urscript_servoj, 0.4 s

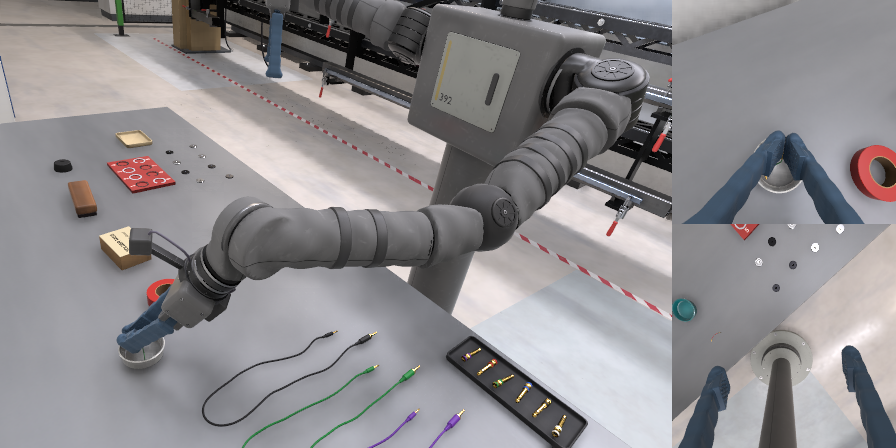R joints 116 69 -90 122 -118 133 -145, 386 -325 284, 0 0 -100, -47 -89 0, 124. L joints 63 9 -42 42 -144 67 139, 825 95 31, 51 -39 -77, -61 -79 0, 0. Camera 916 579 524, -56 -64 -52, -80 59 14
servoj([2.0186, 1.2086, -1.5658, 2.1375, -2.0571, 2.3194, -2.5325]) # right
rq_move(0) # right
servoj([1.0977, 0.1600, -0.7248, 0.7301, -2.5073, 1.1626, 2.4287]) # left
rq_move(255) # left

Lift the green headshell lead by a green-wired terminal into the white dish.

rq_move(224) # left
